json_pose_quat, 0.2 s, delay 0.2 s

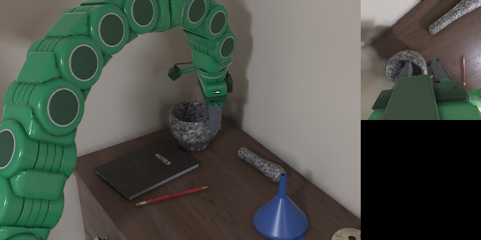R 671 266 99, 5 9 -99, -34 -93 -10, 50. Camera 1 -804 841, 41 76 -51, 87 -50 -4
{"arm": {"position": [0.671, 0.266, 0.099], "rotation": [0.049, -0.983, 0.174, -0.014], "gripper": 0.050}}

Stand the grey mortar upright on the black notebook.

{"arm": {"position": [0.655, 0.271, 0.101], "rotation": [0.047, -0.984, 0.174, -0.010]}}
